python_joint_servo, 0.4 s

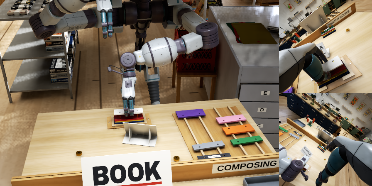R joints 118 57 -52 114 -101 107 -129, 621 -269 497, 0 0 -100, 100 0 0, 119, tips 21 -14 152, 30 130 154, 6 130 155. L joints 113 10 -102 99 51 -79 94, 693 -196 80, 0 0 -100, -100 4 0, 37, tips 22 -28 153, 30 -85 155, 6 -86 154. Torso joints 487. Base. Camera 2137 -360 1022, -85 14 -50, 17 99 -2
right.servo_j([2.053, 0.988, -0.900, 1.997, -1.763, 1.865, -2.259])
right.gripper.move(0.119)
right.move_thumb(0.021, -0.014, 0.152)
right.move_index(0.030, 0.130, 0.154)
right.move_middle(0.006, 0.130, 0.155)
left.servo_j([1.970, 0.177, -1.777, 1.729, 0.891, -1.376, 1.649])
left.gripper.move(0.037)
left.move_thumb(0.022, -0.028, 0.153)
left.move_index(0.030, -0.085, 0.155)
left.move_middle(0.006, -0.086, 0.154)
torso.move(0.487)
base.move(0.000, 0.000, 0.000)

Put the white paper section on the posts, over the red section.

left.servo_j([1.955, 0.175, -1.784, 1.724, 0.874, -1.371, 1.654])
left.gripper.move(0.023)
left.move_thumb(0.023, -0.041, 0.151)
left.move_index(0.030, -0.076, 0.153)
left.move_middle(0.006, -0.082, 0.154)
